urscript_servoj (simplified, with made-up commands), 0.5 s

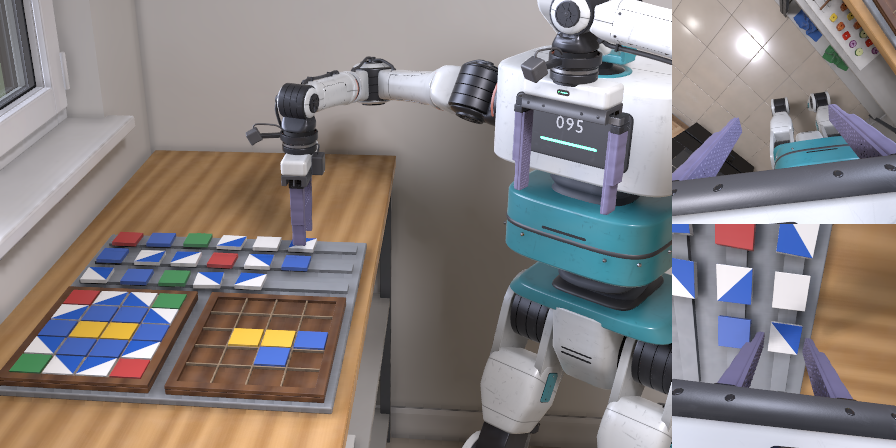R joints 123 106 -117 123 85 -98 73, 285 -470 52, 0 0 -100, -82 -57 0, 57. L joints 129 29 -86 113 -49 97 -92, 295 79 283, 0 0 -100, 0 -100 0, 128. Torso joints 351. Base. Camera 1394 681 787, -66 -63 -41, -68 73 -2
right: servoj([2.1390, 1.8578, -2.0476, 2.1418, 1.4794, -1.7106, 1.2801])
right: rq_move(141)
left: servoj([2.2503, 0.5094, -1.4977, 1.9708, -0.8614, 1.6899, -1.6119])
left: rq_move(0)
set_torso([0.351])
set_base([0.000, 0.000, 0.0000])

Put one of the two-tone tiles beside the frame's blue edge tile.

right: servoj([2.1064, 1.8593, -2.0801, 2.1363, 1.4511, -1.6545, 1.2754])
set_base([0.000, 0.000, 0.0001])
